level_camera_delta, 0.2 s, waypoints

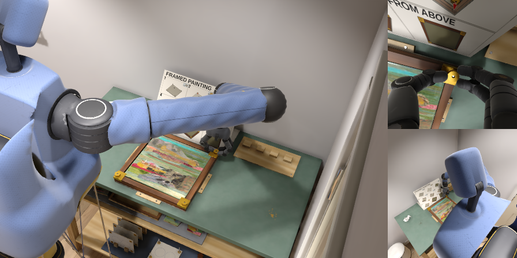R 177 1523 1416, 0 100 0, 97 0 -22, 18, tips 0 -21 159, 15 19 161, -15 20 160. Base. Camera 1571, 3 70 72, 100 -5 0

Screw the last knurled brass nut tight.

R500501499500486500496t500499500i500494500m500495500 B500500500
